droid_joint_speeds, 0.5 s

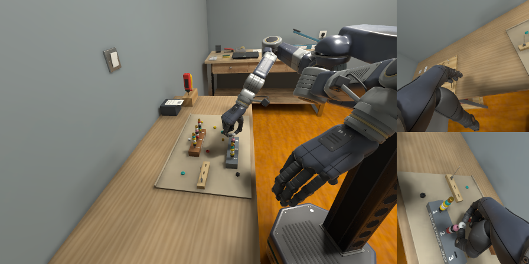R joints 69 98 -104 118 65 -44 43, 449 -217 911, 0 0 -100, 95 33 0, 5, tips 18 32 106, 18 60 108, 6 43 70, -10 41 62, -21 40 56. L joints -49 96 60 116 -75 -99 -63, 442 229 1088, 0 0 -100, -100 0 0, 96, tips 15 12 123, 21 -106 124, 4 -106 125, -13 -107 122, -28 -104 102. Torso joints 538. Base. Camera 669 457 1402, -9 -83 -55, -98 15 -8

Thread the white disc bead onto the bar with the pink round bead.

[-0.01, -0.09, -0.07, -0.02, -0.13, 0.01, 0.03, 0.97, 0.000, 0.000, 0.000, 0.000, 0.000, 0.000, 0.000, 0.000, 0.000, 0.000, 0.000, 0.000, 0.000, 0.000, 0.000, 0.00, 0.00, 0.00, 0.00, 0.00, 0.00, 0.00, 0.00, 0.000, 0.000, 0.000, 0.000, 0.000, 0.000, 0.000, 0.000, 0.000, 0.000, 0.000, 0.000, 0.000, 0.000, 0.000, 0.000, 0.000, 0.000, 0.000]
